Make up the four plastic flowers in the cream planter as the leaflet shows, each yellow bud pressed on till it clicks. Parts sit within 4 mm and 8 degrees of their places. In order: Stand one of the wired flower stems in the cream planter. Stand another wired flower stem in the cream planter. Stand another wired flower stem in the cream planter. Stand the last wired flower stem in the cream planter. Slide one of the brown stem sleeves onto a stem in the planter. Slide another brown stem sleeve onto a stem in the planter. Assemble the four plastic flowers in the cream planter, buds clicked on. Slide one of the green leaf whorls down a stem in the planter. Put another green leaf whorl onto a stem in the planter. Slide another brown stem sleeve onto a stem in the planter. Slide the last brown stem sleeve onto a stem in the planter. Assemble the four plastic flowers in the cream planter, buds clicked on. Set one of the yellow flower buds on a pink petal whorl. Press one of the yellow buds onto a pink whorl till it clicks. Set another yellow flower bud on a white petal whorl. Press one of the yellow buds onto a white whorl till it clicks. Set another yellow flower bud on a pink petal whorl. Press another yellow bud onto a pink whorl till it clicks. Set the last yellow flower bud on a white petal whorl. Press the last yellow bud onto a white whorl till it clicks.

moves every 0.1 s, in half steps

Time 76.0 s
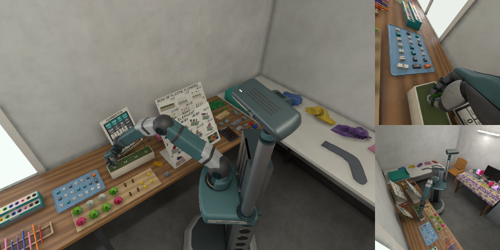C542 R380775476508600497406509534004t515536625i524556625m507555625e471669447

R500486500t500498500i500502500m500502500
R500474500t500496500i500504500m500504500
R502456501t500490499i500511499m500512499
R502440501i500511499m500512499
R500426500t500495500i500507500m500507500
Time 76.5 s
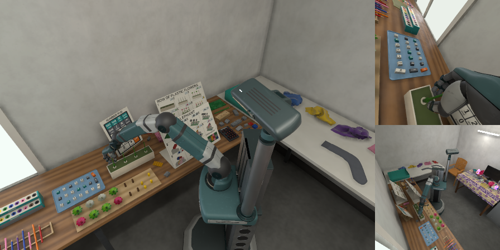C542 R380764477508600497406509534025t515527624i524566625m507567625e475664446

R501416498
R515420489
R533436477500498500500i499499500m500499500
R555474463501496503500
R569514453502496504500
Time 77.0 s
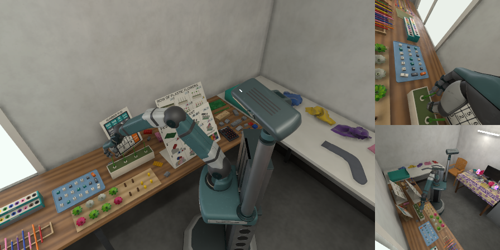C542 R389749470507600498406507533025t515527625i524567625m507567625e485653441

R570542451501496506500
R565556455503496507500
R563562458503496507500
R559562461501496506500
R550554467
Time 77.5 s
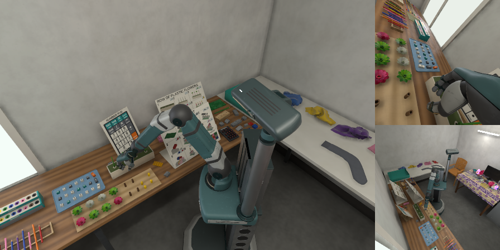C542 R406765459500600500404500529025t515527625i524567625m507567625e492647437

R540548474500498500500
R523538484500498500500
R507528493
R502518497
R500508500
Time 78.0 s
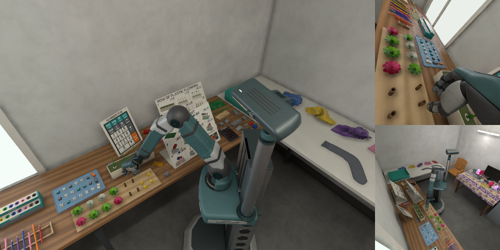C542 R411773456500600500404500528025t515527625i524567625m507567625e490649437

R500502500
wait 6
R499500502
hold
hold
hold
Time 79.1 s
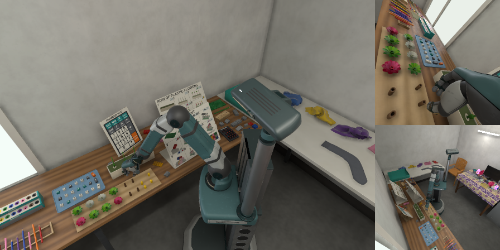C542 R411773456500600500404500528025t515527625i524567625m507567625e489649437

R500510500
R500524500
R499538502
R500548500
R500550500
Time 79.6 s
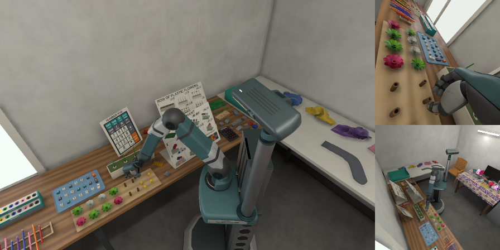C542 R410782456500600500404500528025t515527625i524567625m507567625e484653438

R500544500
R500530500
R500518500
hold
hold
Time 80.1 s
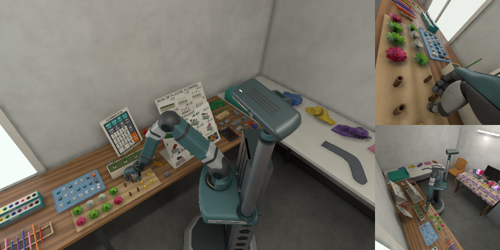C542 R410788456500600500404500528025t515527625i524567625m507567625e479658440

hold
Rt500506500i500495500m500495500
hold
Rt500506500i500495500m500495500
Rt500505500i500495500m500495500
Rt500505500i500495500m500495500
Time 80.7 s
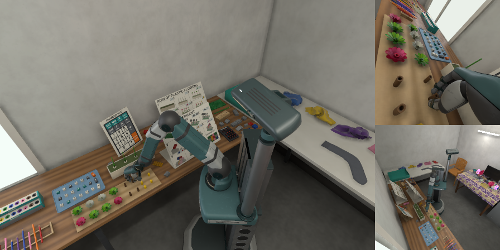C542 R410788456500600500404500528013t515533625i524561625m507561625e479658440

Rt500505500i500495500m500495500
Rt500505500i500494500m500495500
Rt500501500i500496500m500495500
Ri500500499m500494499
Rt501506498i499497499m500499499
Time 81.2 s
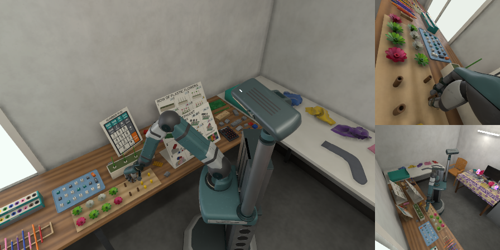C542 R410788456500600500404500528005t515535625i524556626m507554626e479658440

Rt501512496i499496498m499499498
Rt501511497i499496499
R500496500t501508498
R500486500m500497499
R499472502i499495498
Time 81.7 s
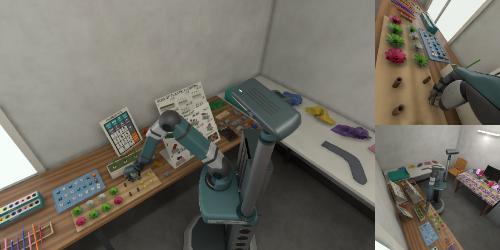C542 R410786456500600500404500528003t515538625i524556626m506555625e480657439

R499456502
R494442513500502500500
R487430530500506500500
R478424546500508500500
R474422555500508500500
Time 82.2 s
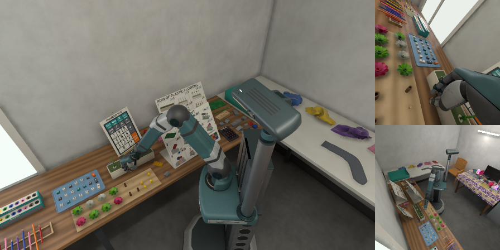C542 R407768463500600500405500532003t515538625i524556625m506555625e489650439

R472422558500510500500
R471420560500510500500
R471422560500508500500
R472424561500508500500
R472432558500508500500
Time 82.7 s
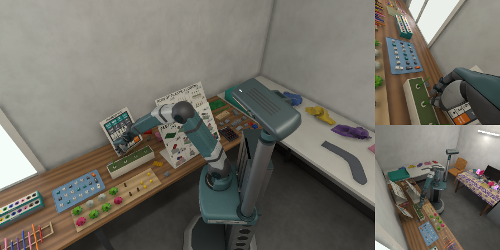C542 R399746479500600500409500541003t515538625i524556625m506555625e495647441

R475444553500506500500
R483468539500504500500
R492500521
R496516509
R498512503502500501500
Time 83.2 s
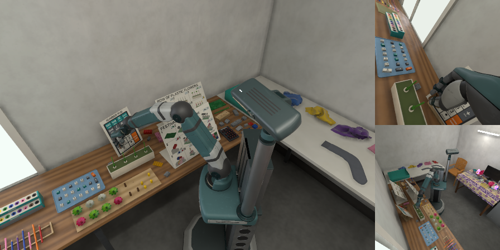C542 R395743487500600500410500543003t515538625i524556625m506555625e493648444

R501506503
R502502501
hold
hold
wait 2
R500510500
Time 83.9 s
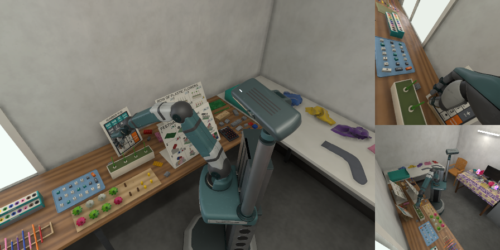C542 R395743487500600500410500543003t515538625i524556625m506555625e493649444

R500520500
R500528500
R500530500
R501526498
R501522498
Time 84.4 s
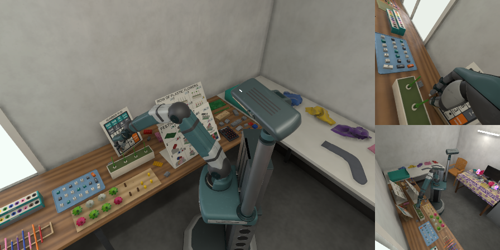C542 R395751487500600500410500543003t515538625i524556625m506555625e490651445

R500520500
R500522500
R500532500
R500540500
R499542502
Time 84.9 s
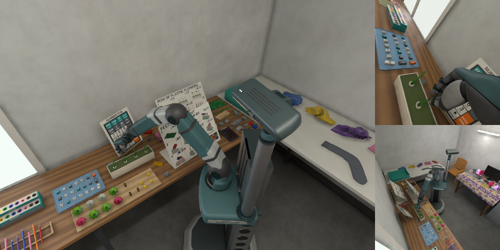C542 R395759487500600500410500543003t515538625i524556625m506555625e487653447

R502544501
R502544501
R500542500
R500528500
R500516500
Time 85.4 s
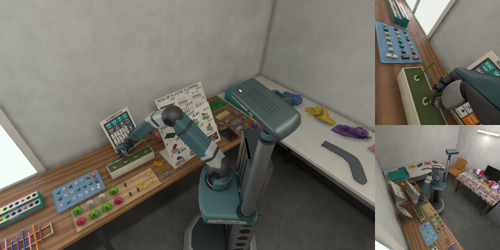C542 R395769487500600500410500543003t515538625i524556625m506555625e483658449

hold
hold
Rt501506498i499496499
R500496500t500502500i500499500m500499500
R500486500t500499500i500501500m500501500
R500472500t500497500i500503500m500503500
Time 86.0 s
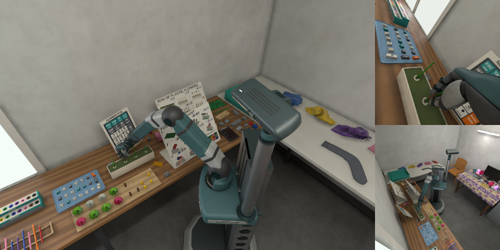C542 R395768487500600500410500543005t515537625i524557626m506556626e483658449

R500452500t500495500i500505500m500505500
R501436498t500488499i500512499m500513499
R498422492t500491500i500509500m500510500
R499422477498498499500m500506500
R505460447500492500500i500501500
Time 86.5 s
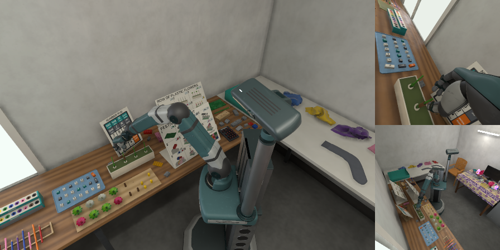C542 R395751484500600500409500542026t514526625i524568626m506567625e490650444

R510508419500486500500t501500500
R511538408500484500500
R511552410500484500500
R512556413498484499500
R510556415498486499500
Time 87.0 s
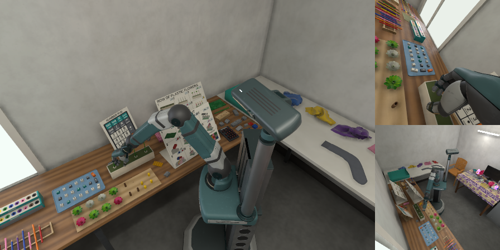C542 R398760462500600500404500529026t515526625i524567625m506567625e490649437

R510554426500488500500
R508548442500490500500
R505540465500494500500
R501532484
R499520494
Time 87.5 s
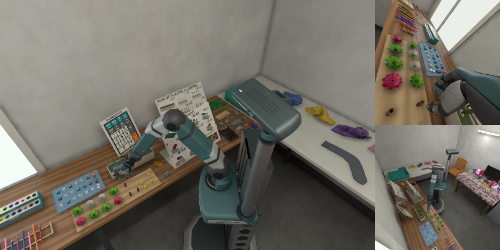C542 R400772449500600500402500522026t515526625i524567625m506567625e485652434

R499510497500500500500
hold
hold
hold
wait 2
R500510500
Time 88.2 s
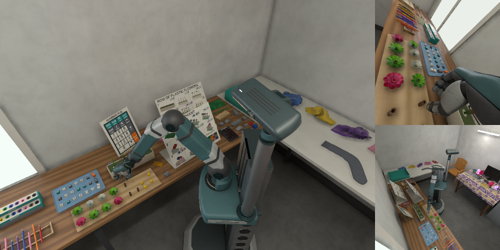C542 R400773449500600500402500521026t515526625i524567625m506567625e484653434

R500522500
R500538500
R502548501
R502548501
R500542500
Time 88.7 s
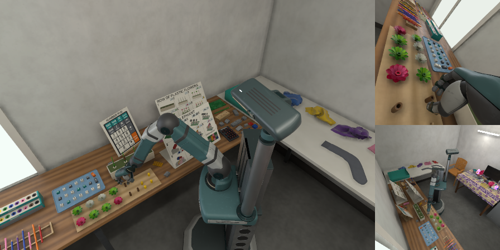C542 R400785449500600500402500521026t515526625i524567625m506567625e478658436

R500530500
R500516500
R500506500
hold
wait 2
Rt500506500i500496500m500495500
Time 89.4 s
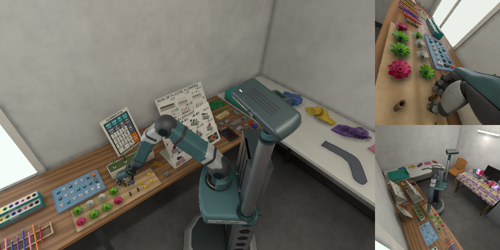C542 R400788449500600500402500521026t515526625i524567625m506567625e475661436

hold
Rt500506500i500495500m500495500
Rt500506500i500495500m500495500
Rt500505500i500495500m500495500
Rt500506500i500495500m500495500
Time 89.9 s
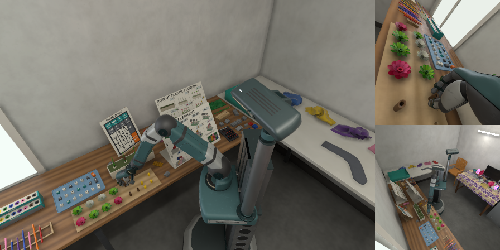C542 R400788449500600500402500521010t515535625i524560625m506560625e475661436

Rt500506500i500495500m500495500
Rt500506500i500495500m500495500
Rt500501499i499499500m500495500
Rt500507498i499498499m500499499
Rt501511496i499497498m500498497
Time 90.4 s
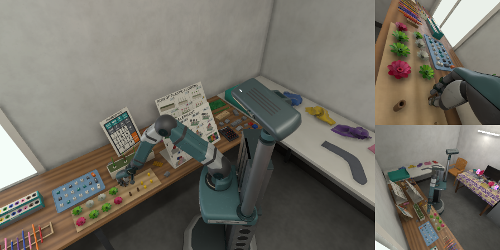C542 R400788449500600500402500521004t515537625i524557626m506555626e475661436

Rt501513496i499495498m500497497
R500496500
R500486500
R499470502
R499454504
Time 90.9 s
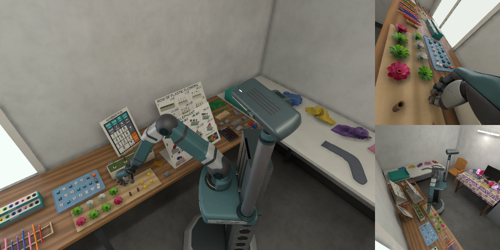C542 R400786449500600500402500521002t515539625i524557625m507556625e477659436

R509444518500504500500
R518440541500510500500
R525438562500514500500
R532440573500516500500
R535442580501518498500
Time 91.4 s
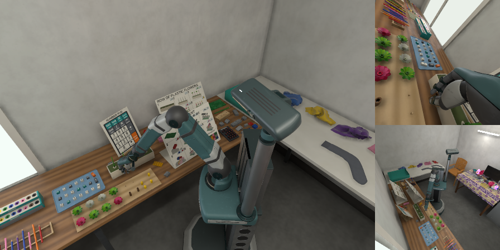C542 R405770459500600500404500529002t515539625i524557625m507556625e489649438

R535444583501518498500
R535446583500518500500
R535446583500518500500
R536446586501518498500
R536446586501518498500
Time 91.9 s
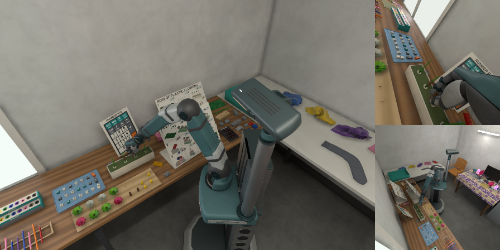C542 R414755481500600500411500545002t515539625i524557625m507556625e502643441

R536446586500518500500
R537448584500518500500
R536456578500518500500
R531468570500516500500
R522486552500510500500
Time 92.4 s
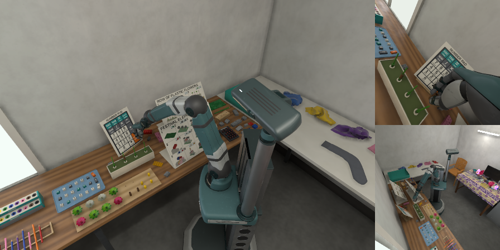C542 R424741504500600499421500561002t515539625i524557625m507556625e509641444

R512508528
R506518512
R504514505500500500500
hold
R502502501500500500500
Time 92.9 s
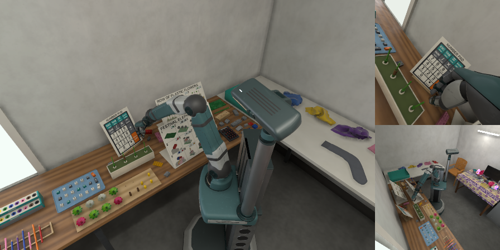C542 R426743507500600500422500563002t515539625i524557625m507556625e508642446

R500502500
hold
hold
hold
R500510500
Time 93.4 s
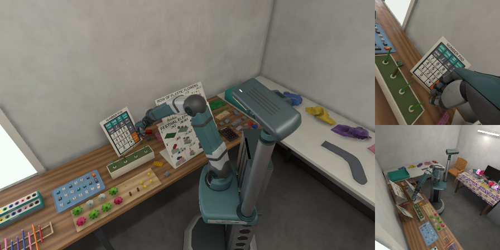C542 R426743507500600500422500563002t515539625i524557625m507556625e508642446

R502522501
R502528501
R500528500
R500526500
R501524498
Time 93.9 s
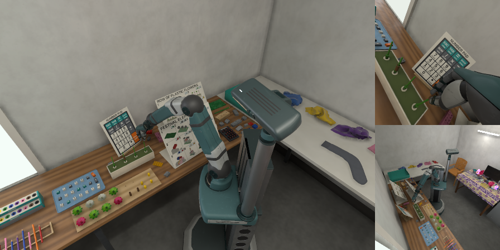C542 R426751508500600500422500563002t515539625i524557625m507556625e505644448

R500522500
R500522500
R500530500
R502540501
R502544501
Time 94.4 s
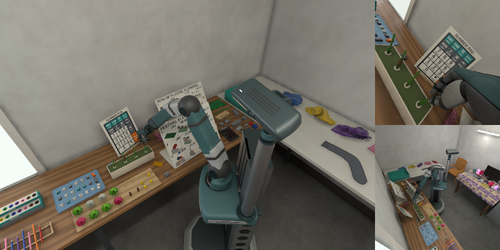C542 R426759508500600500422500563002t515539625i524557625m507556625e502646451

R500544500
R500542500
R500540500
R502530501
R500516500
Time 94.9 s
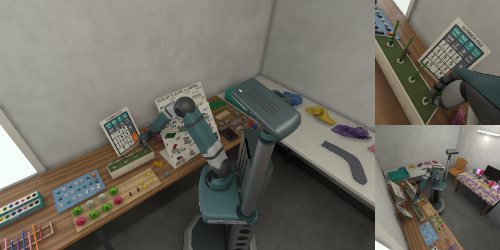C542 R426769508501600500422500563002t515539625i524557625m507556625e496651455

R500506500
hold
hold
Rt500505498i499497499m500498499
R500496500t500501500i500500501m500499500
R500484500t500498500i500502500m500502500
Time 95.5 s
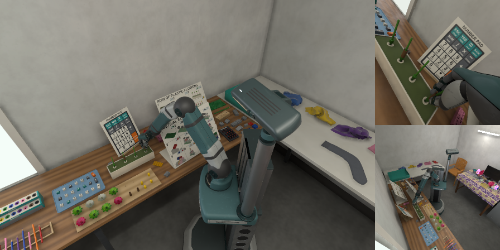C542 R426769508500600500422500563004t515538625i524558626m507557625e496651455

R500470500t500496500i500504500m500504500
R500448500t500488499i500510499m500511500
R499432497t500477499i500523499m500524500
R493424483500496500500t500474500i500525500m500525500
R481426465500492500500i500517500m500517500
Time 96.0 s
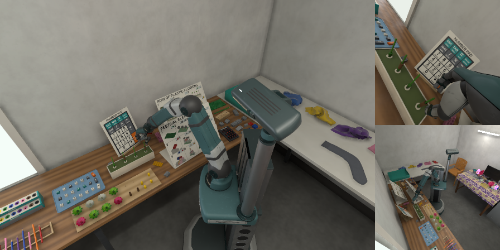C542 R425752505500600500421500561053t515514625i524582626m507582625e503645449

R465450439500486500500
R452480415500480500500
R447504405500478500500
R446516402500478500500
R446526402500478500500
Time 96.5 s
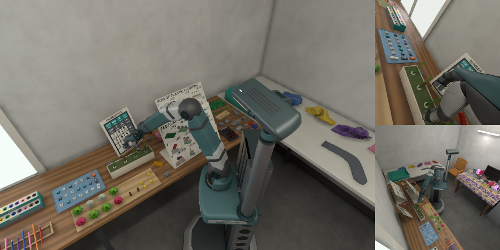C542 R412750482500600501411500545062t515508625i524586625m507585625e502643441

R447532405498478499500
R445538408498480499500
R441542410499480502500
R442544411499480502500
R442546411499482502500
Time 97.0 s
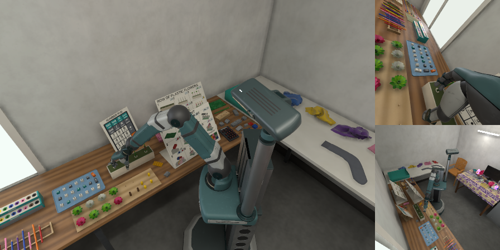C542 R397761459501600500404501527062t515508625i524586625m507585625e490649437

R446548414499482502500
R449548416500482500500
R456546426500484500500
R466546440499488502500
R482540463
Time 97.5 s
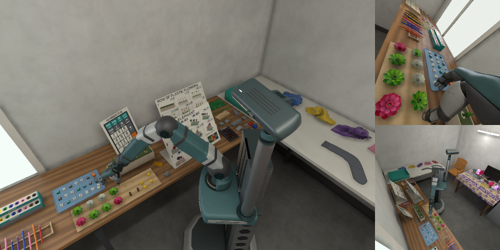C542 R385774440501600500401501513062t515508625i524586625m507585625e477658432

R494530484499498502500
R497518493
R499510497
hold
hold
hold
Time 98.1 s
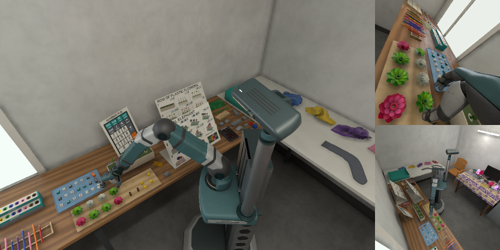C542 R385778439500600500401500513062t515508625i524586625m507585625e474661431

hold
hold
R498510499
R499520497
R499530497
R500536500
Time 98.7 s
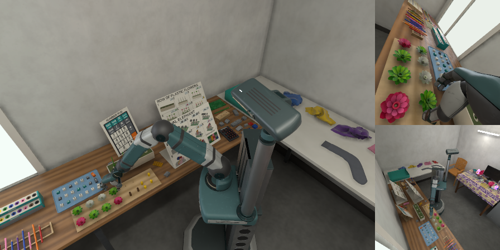C542 R385783438500600500401500513062t515508625i524586625m507585625e472663431

R500538500
R502536501
R500524500
R500514500
R500506500
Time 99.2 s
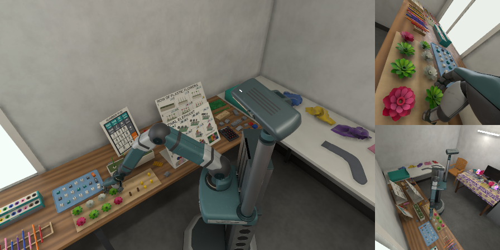C542 R385790438500600500401500513062t515508625i524586625m507585625e468668432

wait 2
Rt500505500i499495500m500495500
hold
Ri500495500
Rt500501500i500499500m500499500
Rm500499500
Ri500499500
hold
Rt500501500
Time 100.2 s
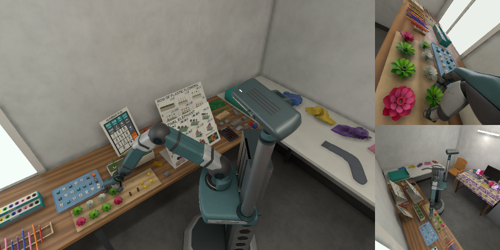C542 R385790438500600500401500513053t515512625i524580625m507580625e468668432

R500498500
R500490500
R500482500
R502466501
R502452504
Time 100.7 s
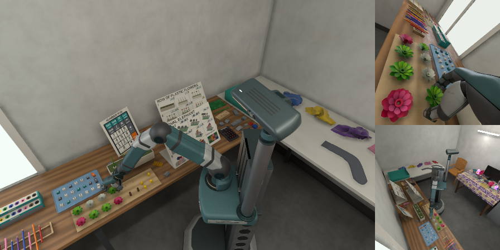C542 R385786438500600500401500513052t515513625i524580626m507580625e470666431

R499438519500502500500
R497430537500506500500
R495426550500510500500
R492424558500510500500
R491424562501510498500
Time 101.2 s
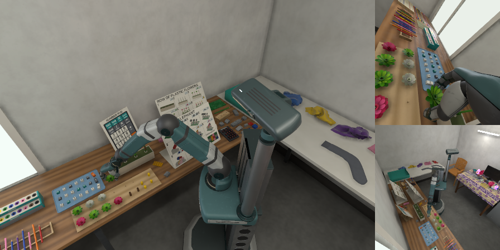C542 R383767448500600500402500519052t515513625i524580626m507580625e479657434

R492424565500510500500
R492424565500512500500
R492426565500512500500
R492426565500510500500
R493432563501510498500
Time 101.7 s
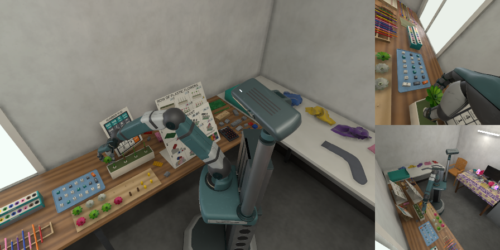C542 R381746466500600500404500529052t515513625i524580626m507580625e485653438

R493442559500508500500
R495458550500508500500
R496486531
R500512514
R501516506
